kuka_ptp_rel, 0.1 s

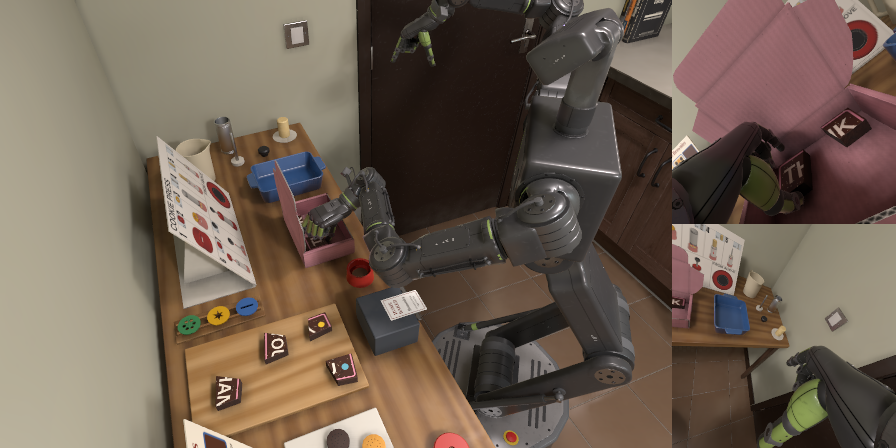R joints 0 116 19 105 106 -66 24, 436 -398 350, 0 0 -100, 100 0 0, 72, tips 15 -12 123, 15 106 124, 6 43 74, -10 40 66, -21 39 60. L joints 61 11 -78 81 4 -108 98, 581 101 38, 24 27 -93, -70 -62 -36, 43, tips 15 -7 124, 15 -86 126, 7 -43 72, -10 -41 63, -22 -40 57. Torso joints 441. Base. Camera 174 921 942, 28 -67 -68, -94 -34 -6

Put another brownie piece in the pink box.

R: GRIP(71.6)
L: PTP_REL {A1 -0.19, A2 0.34, A3 -1.07, A4 1.01, A5 -1.73, A6 -0.09, A7 0.81}
L: GRIP(41.9)
L: SET_ring({ring_x 0.0, ring_y 0.1, ring_z 1.5})
L: SET_little({little_x -0.2, little_y 0.8, little_z 1.2})
